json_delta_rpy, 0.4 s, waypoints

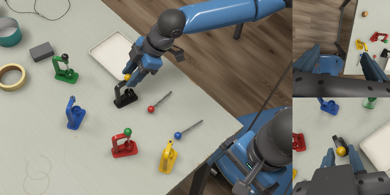R 468 -426 110, 46 -25 -85, -48 -88 0, 34. L 576 -3 296, 18 -20 -96, -8 -98 19, 94. Camera 899 84 1076, -37 -38 -85, -71 70 -1

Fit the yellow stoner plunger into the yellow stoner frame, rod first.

{"right": {"position": {"x": -0.1, "y": 0.1, "z": 0.1}, "rotation": {"roll": 0.0, "pitch": 0.0, "yaw": 0.1}, "grip": 0.00}, "left": {"position": {"x": -0.1, "y": 0.0, "z": 0.0}}}
